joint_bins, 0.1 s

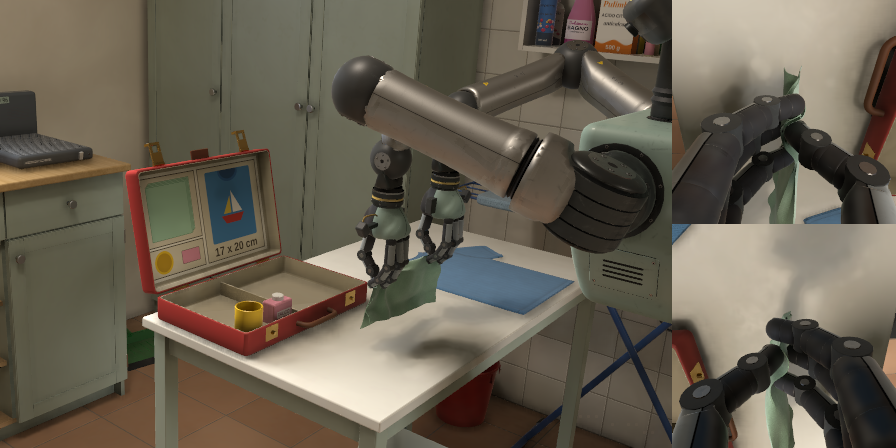R joints 117 31 -121 108 -67 16 -16, 514 -162 146, 1 1 -100, -100 0 -1, 0, tips 0 -9 145, 23 -3 144, 0 9 148, -23 -3 145. L joints 110 15 -111 98 -72 17 -7, 516 44 145, 1 0 -100, 100 0 1, 0, tips 0 10 144, 23 5 144, 0 -8 148, -23 3 145. Torso joints 686. Base. Camera -255 1223 662, 58 -77 -28, -79 -61 6

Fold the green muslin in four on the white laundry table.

128 128 128 128 128 128 128 0 128 128 128 128 128 128 128 128 128 128 128 128 128 128 128 128 128 128 128 0 128 128 128 128 128 128 128 128 128 128 128 128 128 128 128 128
